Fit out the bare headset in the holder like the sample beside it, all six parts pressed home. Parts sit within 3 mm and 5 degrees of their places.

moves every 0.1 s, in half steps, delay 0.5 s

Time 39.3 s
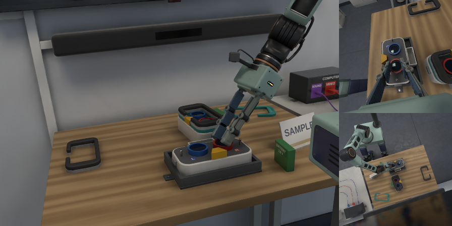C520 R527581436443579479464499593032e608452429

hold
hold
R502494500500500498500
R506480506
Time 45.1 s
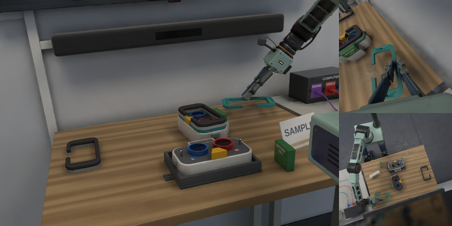C520 R563584531436577506508499600011e611495449

R451480408496486500500
R451484408498486500500e497456472
R451488406498486500500
R451492404498486502500
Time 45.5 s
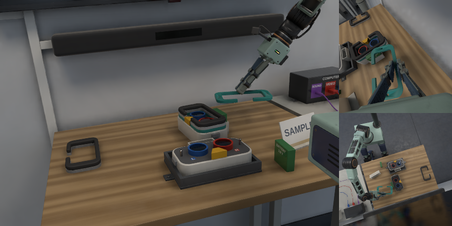C520 R553574513436577501501499600011e612472442

R449494406498486502500
R451496404500486500500
R451500404500488500500
R451504404498488500500
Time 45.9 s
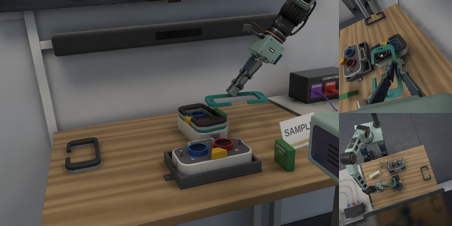C520 R543570492437577494491500600011e610460435

R449510404498490500500
R451514408498490500500
R457520417
R466526433500494500500
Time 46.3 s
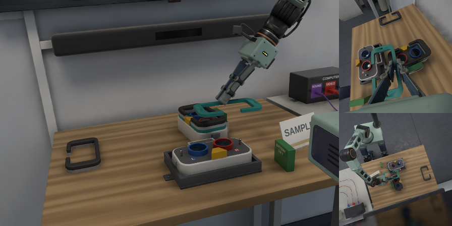C520 R532569472437577488482500598011e608452429

R479528459
R489526478
R498514494
hold
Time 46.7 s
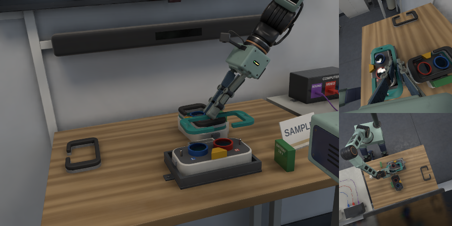C520 R521572451438577483475501597011e605449427

hold
hold
hold
hold
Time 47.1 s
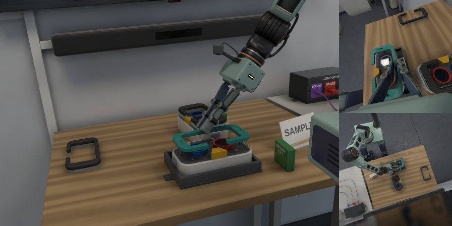C520 R517578443439577482473501596011e604451429

R500502500
R500508500
R500512500
R500512500
R500510498
R500510498
R500512500
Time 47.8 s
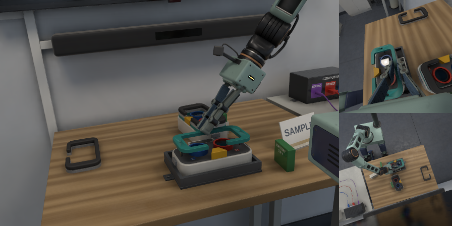C520 R517578443439577482473501596011e604452430

R500512500
R500512500
R500510500
R500510500
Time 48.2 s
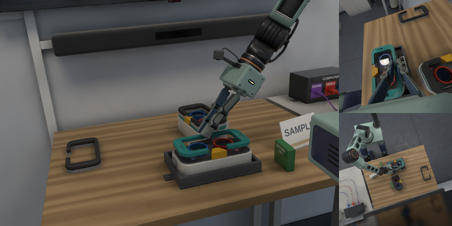C520 R517580443439577482473501596011e604454432

R500510500
R500510500
hold
R500500500
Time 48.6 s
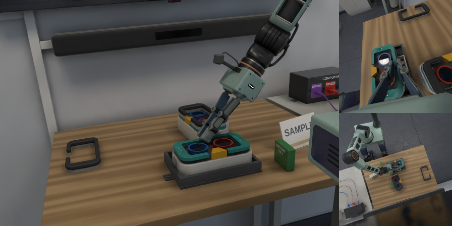C520 R517583443439577482473501596011e605456433

hold
hold
hold
hold
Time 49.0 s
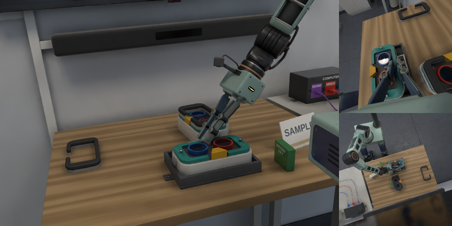C520 R517584443439577482473501596011e605458435

hold
R500500500500500500510
R500500502500500500506
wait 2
R500498498
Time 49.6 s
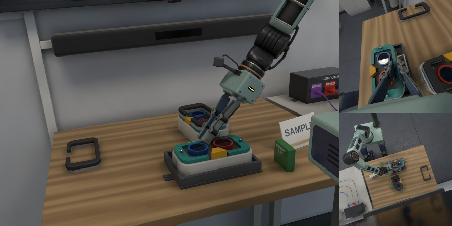C520 R517584443439577482473501596011e605458434

R500488498
R498476500
R484466501500504500500
R462462501500512500522
R432468500500526500500
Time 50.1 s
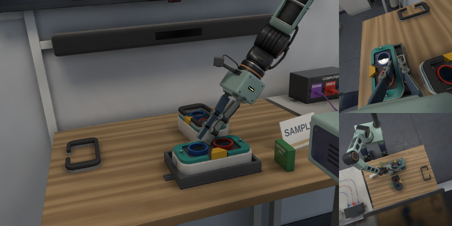C520 R517584443439577482473501596017e605458434

R408476499500540500540
R396486499502552500533
R400494499502556500540e512580560
R406496501500560500528e492602568
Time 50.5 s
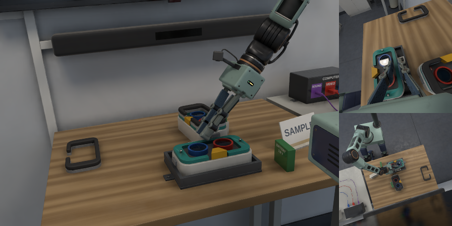C520 R516580443438577483474501597017e604454432

R406496503500560502536
R408500503502562502500
R410504505502562502522
R410508505502560500500
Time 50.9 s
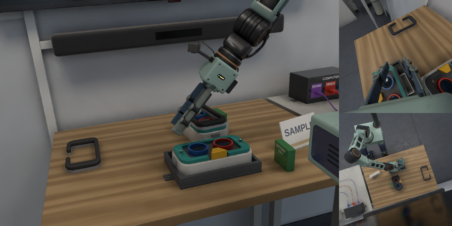C520 R498575443436577500501501600055e600455433

R408512507502560500500
R406516507502560500500
R402522507502560500500
R400532511502556500500
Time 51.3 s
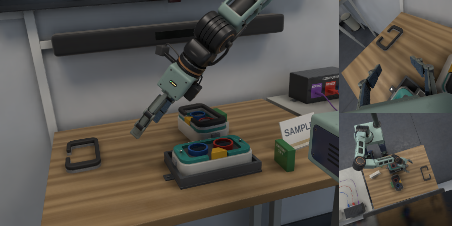C520 R478574443443577527544501590104e590473444

R400542513502550502500
R421548519502536502500
R441550520502522502500
R465544519
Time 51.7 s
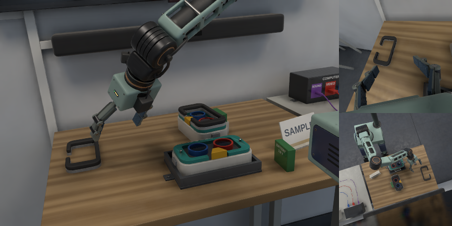C520 R459576444461577550579500562114e559483440

R484532515
R494516510
hold
R500500500500500500500
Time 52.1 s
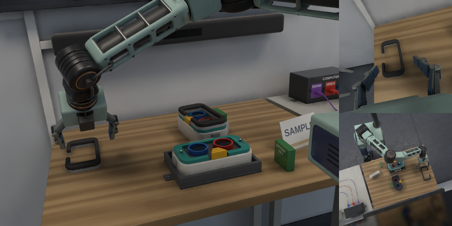C520 R439584446481577561596500530114e532499425

hold
hold
R500512502e500514502
R500522504
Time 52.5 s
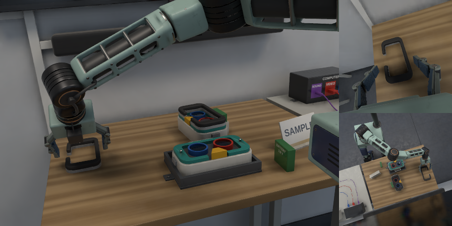C520 R434591449484577562597500526114e526506420

R500526506502500500500
R500522504
R500514502
hold
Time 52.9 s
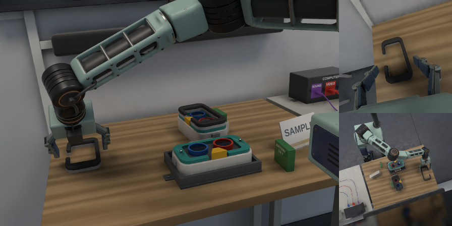C520 R434591449484577562597500525114e526506420

R500500502
R500500500500500500468
R500500500
hold
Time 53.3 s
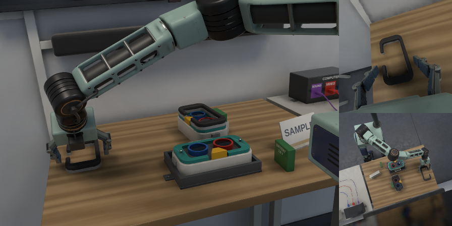C520 R434596450484576562597500525114e526509420

hold
hold
hold
hold
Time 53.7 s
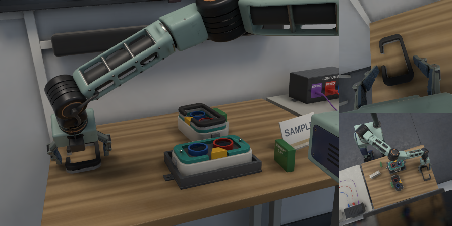C520 R434597450484576562597500525110e526510420

hold
R500486500
R504470500500496500500
R520446497500488500500
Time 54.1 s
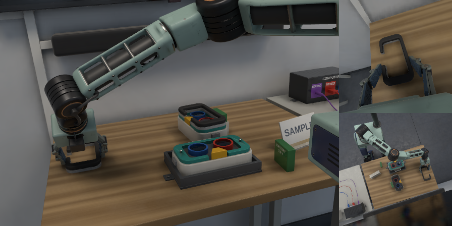C520 R434597450484576562597500525091e526510420

R538428495500478500500
R564424490498466500500
R584434485498458498500e618416572
R600446485498450498500
